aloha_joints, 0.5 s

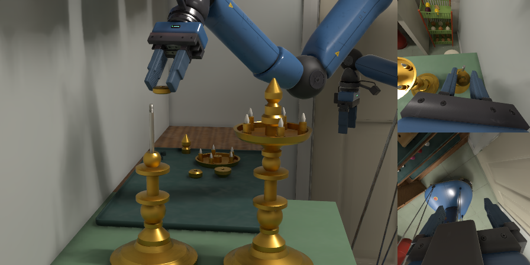R joints 0 -26 132 0 -106 0, 272 -215 843, 0 0 -100, 0 -100 0, 94. L joints 55 35 97 -28 -94 -150, 352 781 1103, -8 70 -71, 99 11 0, 32. Torso joints 693. Base. Camera -180 1589 1230, 48 -85 -22, -87 -49 0
[0.957, 0.606, 1.685, -0.486, -1.640, -2.621, 0.34, -0.001, -0.448, 2.299, 0.000, -1.851, 0.002, 1.00, 0.693, 0.000, 0.000, 0.000]

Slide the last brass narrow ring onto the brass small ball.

[0.980, 0.639, 1.618, -0.471, -1.601, -2.621, 0.23, -0.003, -0.448, 2.299, 0.000, -1.851, 0.003, 1.00, 0.693, 0.000, 0.000, 0.000]
